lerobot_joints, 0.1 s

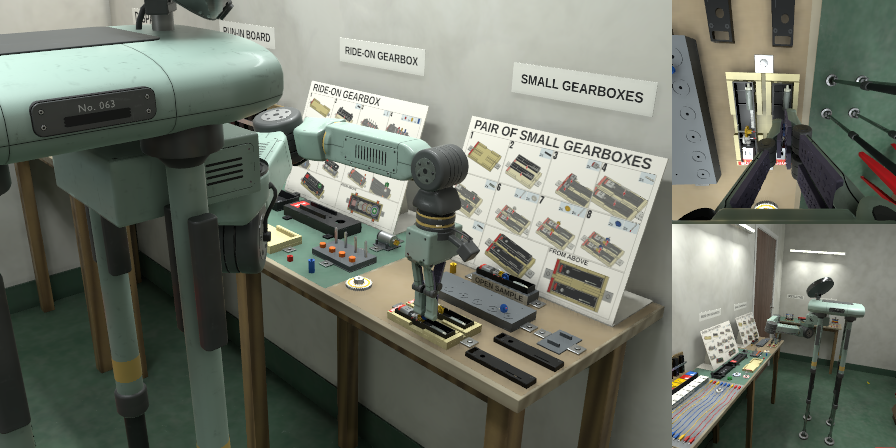R joints -47 98 81 133 76 91 1, 537 -124 50, -4 0 -100, -100 -3 4, 1. Torso joints 609. Base. Camera -261 -836 628, 59 71 -37, 77 -64 -1
{"j1.pos": -46.6, "j2.pos": 98.1, "j3.pos": 81.3, "j4.pos": 133.1, "j5.pos": 75.6, "j6.pos": 90.8, "j7.pos": 1.1, "grip.pos": 1, "t1.pos": 609.3, "forward.pos": 0.0, "left.pos": 0.0, "turn_left.pos": 0.0}

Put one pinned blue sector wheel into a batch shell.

{"j1.pos": -46.1, "j2.pos": 97.7, "j3.pos": 82.6, "j4.pos": 132.9, "j5.pos": 76.4, "j6.pos": 90.5, "j7.pos": 1.1, "grip.pos": 0, "t1.pos": 609.2, "forward.pos": 0.0, "left.pos": -0.2, "turn_left.pos": 0.0}
